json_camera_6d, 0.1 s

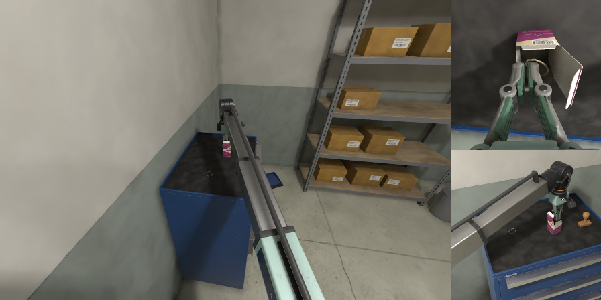R 1 -40 1053, -1 84 54, 4 54 -84, 4. Base. Camera 1495, 0 -84 -54
{"arm": {"position": [0.001, -0.040, 1.053], "rotation": [0.999, -0.019, 0.039, 0.043, 0.535, -0.844], "gripper": 0.004}, "base": [0.000, 0.000, 0.000]}

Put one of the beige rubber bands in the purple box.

{"arm": {"position": [0.001, -0.039, 1.054], "rotation": [0.999, -0.019, 0.039, 0.043, 0.536, -0.843], "gripper": 0.012}, "base": [0.000, 0.000, 0.000]}
